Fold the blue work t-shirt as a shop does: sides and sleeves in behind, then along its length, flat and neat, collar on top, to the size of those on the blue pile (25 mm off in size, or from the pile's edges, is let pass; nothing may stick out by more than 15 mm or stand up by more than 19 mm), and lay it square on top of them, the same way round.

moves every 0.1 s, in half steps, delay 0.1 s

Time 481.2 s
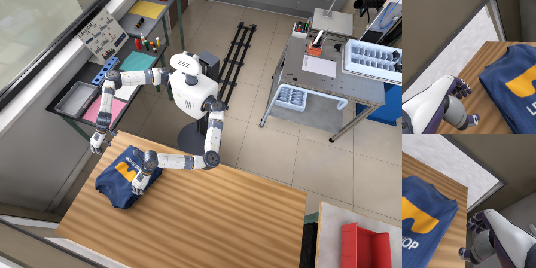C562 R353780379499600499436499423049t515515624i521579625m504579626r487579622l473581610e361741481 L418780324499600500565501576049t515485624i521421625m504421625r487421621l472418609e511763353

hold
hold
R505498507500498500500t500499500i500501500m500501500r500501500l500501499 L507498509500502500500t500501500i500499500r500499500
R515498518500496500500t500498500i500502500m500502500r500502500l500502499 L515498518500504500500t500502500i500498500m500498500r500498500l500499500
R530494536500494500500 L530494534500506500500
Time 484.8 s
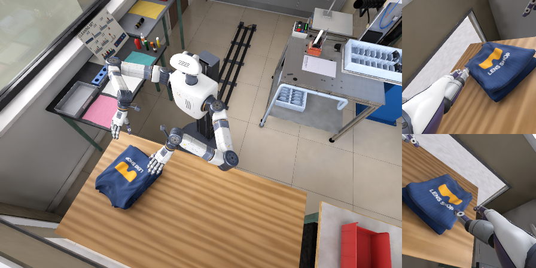C562 R381775412499600501449500414042t573583588i526636604m504643612r484630611l464611597e357739507 L446775358500600500576500564030t555396574i527357597m504347602r482355598l460377585e536764352

Rt492510493m500507493r499509491l497507492
Rt494503500r499506493l499502497
R502504498498500500500m500504496 L498504500
R501508496r500502498 L496508501498502502500
R500518490494498503500 L490518502495502505500
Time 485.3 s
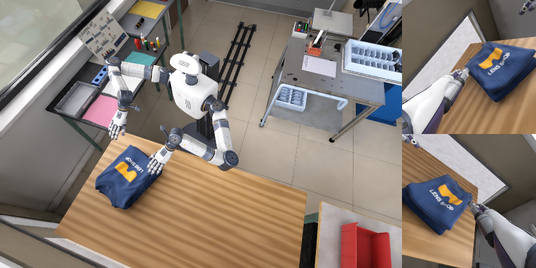C562 R381775412499600500449500414029t557604574i527643597m504653602r482644598l460623585e357739507 L445776358500600500576500564030t555396574i527357597m504347602r482355598l460377585e536764352

R501528484491498506500e500506498 L484528501493502507500
R502540477487498506500 L478540499492502511500
R504546473485498506500 L473546498490502514500e511526504
R505552471483498509500 L474552500488502514500e511526504
R505554469483498509500 L472554502488502514500
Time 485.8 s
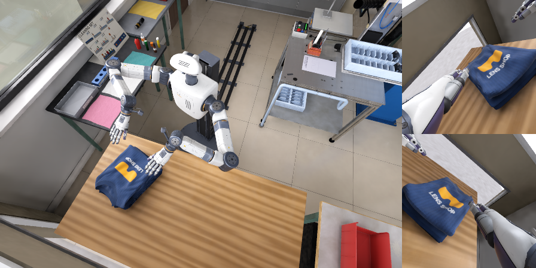C562 R381784406495599490451489414029t556604574i527643597m504654601r482645598l460623585e356742506 L440784357491599493577512563030t555396574i527357597m504347602r482355598l460377585e538769352

R504554471483498509500 L472554502488502516500
R503550469483496509500 L470550501488502516500
R503552469483496509500 L472552500488502516500
R503554469483498509500 L472552500488502516500
R504554471481498509500 L472554500488502516500
